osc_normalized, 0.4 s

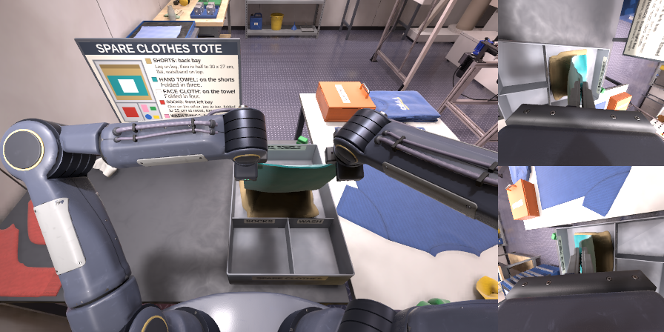R 431 -236 361, 50 -24 -84, -86 0 -51, 3. L 431 6 361, 51 0 -86, 86 0 51, 3. Base. Head 0 49. Camera 50 0 784, 66 0 -75, 0 -100 0

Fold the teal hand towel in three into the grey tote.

[-0.045, 0.005, 0.002, 0.000, 0.000, 0.000, 0.94, -0.044, -0.002, 0.002, 0.000, 0.000, 0.000, 0.96, 0.000, 0.000, 0.000, 0.000, 0.000]
